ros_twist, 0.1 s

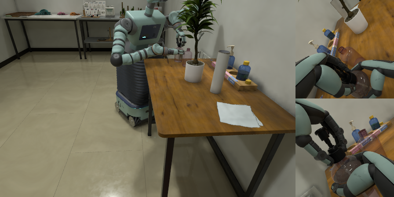R 475 65 801, -15 97 -21, 99 16 1, 34, tips 16 18 103, 20 65 103, 5 63 105. L 480 45 856, 0 0 -100, -100 -4 0, 23, tips 12 -22 104, 20 -58 105, 5 -57 105. Base. Camera 1457 -945 1180, -70 51 -49, 58 82 2

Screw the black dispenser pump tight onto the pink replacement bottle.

right_twist: {linear: {x: 0.000, y: 0.000, z: 0.000}, angular: {x: 0.00, y: 0.00, z: 0.00}}
right_gripper: {position: 0.019}
right_thumb: {thumb_x: 0.000, thumb_y: 0.000, thumb_z: 0.000}
right_index: {index_x: 0.000, index_y: 0.000, index_z: 0.000}
right_middle: {middle_x: 0.000, middle_y: 0.000, middle_z: 0.000}
left_twist: {linear: {x: 0.000, y: -0.004, z: -0.003}, angular: {x: 0.00, y: 0.05, z: -1.62}}
left_gripper: {position: 0.007}
left_thumb: {thumb_x: 0.000, thumb_y: 0.000, thumb_z: 0.000}
left_index: {index_x: -0.002, index_y: 0.019, index_z: -0.004}
left_middle: {middle_x: 0.001, middle_y: 0.013, middle_z: -0.002}
cmd_vel: {linear: {x: 0.000, y: 0.000}, angular: {z: 0.00}}
